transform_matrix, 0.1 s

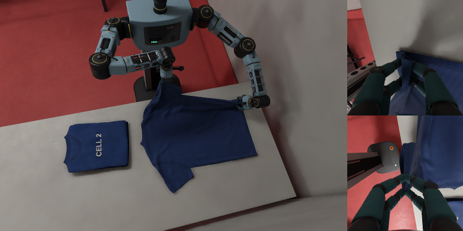R 305 -19 211, 0 0 -100, 99 -17 0, 0, tips 19 -4 130, 19 5 131, -19 7 132, -19 -7 133. L 463 422 48, -42 -12 -90, 90 1 -43, 0, tips 19 4 131, 19 -10 133, -19 1 129, -19 14 130. Base. Camera 966 -187 1362, -36 13 -93, 22 97 5
right matrix: 0.168 0.986 -0.004 0.305 0.986 -0.168 0.001 -0.019 0.000 -0.005 -1.000 0.211; gripper: 0.000; thumb: 0.019 -0.004 0.130; index: 0.019 0.005 0.131; middle: -0.019 0.007 0.132; ring: -0.019 -0.007 0.133
left matrix: -0.058 0.905 -0.422 0.463 0.992 0.007 -0.122 0.422 -0.108 -0.426 -0.898 0.048; gripper: 0.000; thumb: 0.019 0.004 0.131; index: 0.019 -0.010 0.133; middle: -0.019 0.001 0.129; ring: -0.019 0.014 0.130
base: 0.000 0.000 0.000

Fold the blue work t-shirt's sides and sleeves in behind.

right matrix: 0.336 0.942 0.003 0.328 0.942 -0.336 -0.001 -0.020 0.000 0.003 -1.000 0.216; thumb: 0.019 0.018 0.115; index: 0.019 -0.031 0.104; middle: -0.019 -0.030 0.104; ring: -0.019 0.033 0.103
left thumb: 0.019 -0.022 0.115; index: 0.019 0.030 0.104; middle: -0.019 0.029 0.105; ring: -0.019 -0.018 0.111
